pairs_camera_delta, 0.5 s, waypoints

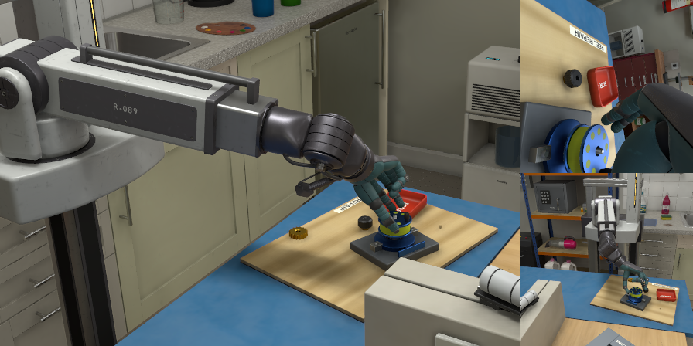R 230 70 1438, 58 78 24, 18 -41 90, 68, tips 15 6 122, 23 89 123, 6 89 123, -9 31 78, -18 32 70. Camera 751, -6 -91 -41

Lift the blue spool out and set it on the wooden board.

position x=+0 y=+12 z=+6 rotation rx=+0.0 ry=+0.0 rz=+0.1 grip=-22 thumb thumb_x=+0 thumb_y=+9 thumb_z=+0 index index_x=+0 index_y=-13 index_z=+0 middle middle_x=+0 middle_y=-11 middle_z=+0 ring ring_x=+0 ring_y=-1 ring_z=-1 little little_x=+0 little_y=+0 little_z=+0
